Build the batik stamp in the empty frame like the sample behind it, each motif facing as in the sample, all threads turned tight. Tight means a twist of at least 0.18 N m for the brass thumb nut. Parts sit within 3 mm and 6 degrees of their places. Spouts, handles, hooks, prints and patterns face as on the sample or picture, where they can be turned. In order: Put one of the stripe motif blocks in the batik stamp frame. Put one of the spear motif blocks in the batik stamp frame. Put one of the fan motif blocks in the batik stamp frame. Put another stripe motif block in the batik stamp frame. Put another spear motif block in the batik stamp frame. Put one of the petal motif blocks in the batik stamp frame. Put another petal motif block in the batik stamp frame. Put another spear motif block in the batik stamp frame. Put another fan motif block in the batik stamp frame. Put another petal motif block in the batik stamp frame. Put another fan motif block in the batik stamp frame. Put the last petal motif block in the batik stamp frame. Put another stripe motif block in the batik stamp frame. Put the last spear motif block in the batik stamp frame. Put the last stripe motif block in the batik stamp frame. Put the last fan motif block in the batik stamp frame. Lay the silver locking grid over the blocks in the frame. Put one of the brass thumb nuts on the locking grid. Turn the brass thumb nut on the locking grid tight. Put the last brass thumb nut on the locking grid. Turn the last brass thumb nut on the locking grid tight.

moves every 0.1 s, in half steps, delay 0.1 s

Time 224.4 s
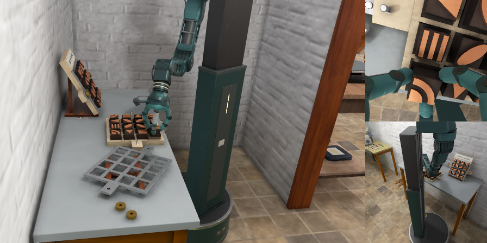C524 R483644553493600504503496600038t500473652i524514652m476514652e506593632

Rt500506498i489495496m508497497
Rt500505498i491496497m506498498
Ri491496497m506498498
R500500500i491496496m506498498
R499502498499498498500i491496496m506498498
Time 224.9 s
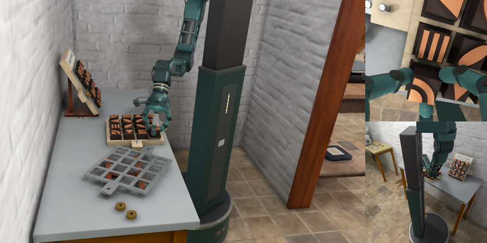C524 R483645554493600504503496600038t500473652i524514652m476514652e506594632

R499506498499496496500
R499510498t500506498i490495496m507497498
R500514500499498498500t500507498i489495496m508496497
R500514500t500508497i488494495m509496496
R500514500i488494495m509496496
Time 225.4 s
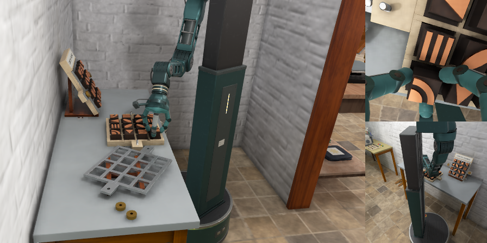C524 R483647553494600504501496600038t500473652i524514652m476514652e505593632

R500508500i487494495m509496497
R500504500i488494495m509496497
Ri488494495m509496497
Ri488494495m509496497
Ri488494495m509496497
